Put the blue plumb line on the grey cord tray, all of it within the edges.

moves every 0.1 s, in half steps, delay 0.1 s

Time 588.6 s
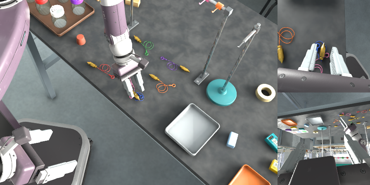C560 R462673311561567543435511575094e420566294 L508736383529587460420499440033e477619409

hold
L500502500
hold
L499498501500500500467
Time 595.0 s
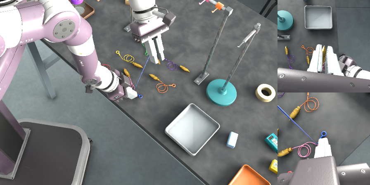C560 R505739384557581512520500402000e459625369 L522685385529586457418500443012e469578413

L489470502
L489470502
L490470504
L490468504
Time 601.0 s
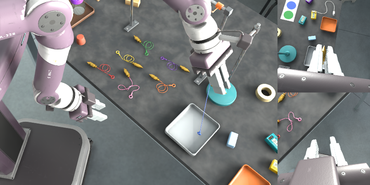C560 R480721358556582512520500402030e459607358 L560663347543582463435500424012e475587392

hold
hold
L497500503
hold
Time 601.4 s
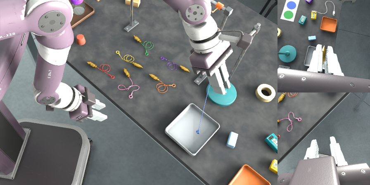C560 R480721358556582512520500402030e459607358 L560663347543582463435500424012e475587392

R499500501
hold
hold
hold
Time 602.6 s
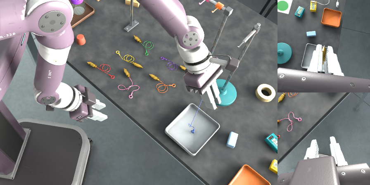C560 R480722358556582512520500402030e459607358 L560690348543582463435500424012e481603390

L496602501
L496602501
L497604500
L497602500
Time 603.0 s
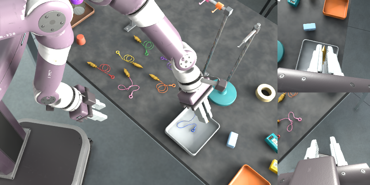C560 R480722358556582512520500402030e459607358 L559713348543582463435500424012e484622389

L500596500
L500584500
L497570500
L497550500
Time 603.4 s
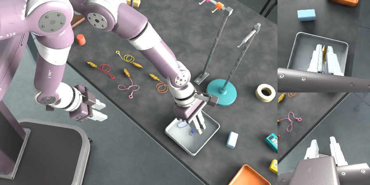C560 R480722358556582512520500402030e459607358 L559733348543582463435500424012e484642389

L497534500
L497514500
L496506501
hold
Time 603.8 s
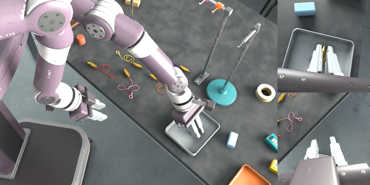C560 R480722358556582512520500402030e459607358 L560736348544582463435500424012e483648390

hold
hold
L496506501500500500518
hold
hold
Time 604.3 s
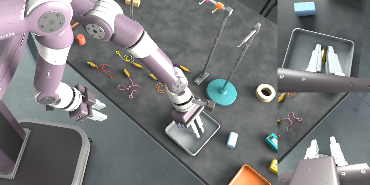C560 R480722358556582512520500402030e459607358 L560737348543582463435500424029e483648390

hold
L496490501
L496474501
L493456501
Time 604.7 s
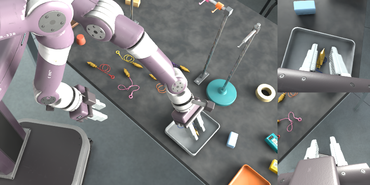C560 R480722358556582512520500402030e459607358 L560737348544582463435500424030e483648390

L486436505
L475424511
L462420517
L449426521501500501500
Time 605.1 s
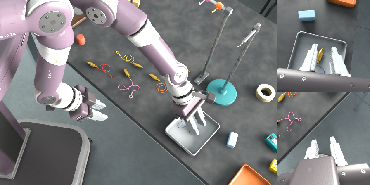C560 R480722358556582512520500402030e459607358 L558725349544581462435500424030e484631389

L446430524
L448438522
L459452517
L471466512
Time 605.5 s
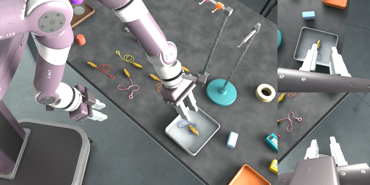C560 R480722358556582512520500402030e459607358 L546708354545581463435501424030e475610393

L484482506
hold
hold
hold
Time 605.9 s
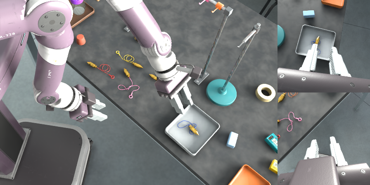C560 R480722358556582512520500402030e459607358 L544705355544582463435500424030e474607394

hold
L496498498
hold
hold
hold
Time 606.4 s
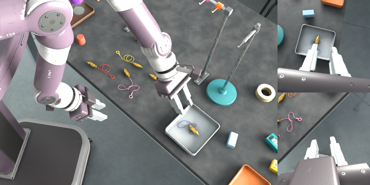C560 R480722358556582512520500402030e459607358 L544705355544582463435500424030e474607393

hold
hold
hold
hold
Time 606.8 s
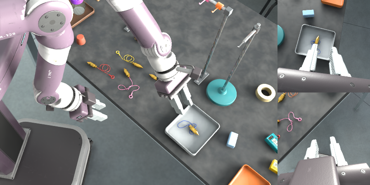C560 R480722358556582512520500402030e459607358 L544705355544582463435500424030e474607394

hold
hold
hold
hold
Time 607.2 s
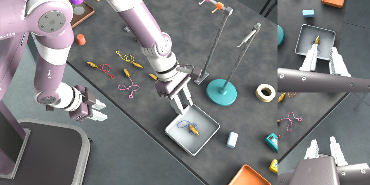C560 R480722358556582512520500402030e459607358 L544705355544582463435500424030e474607394

done
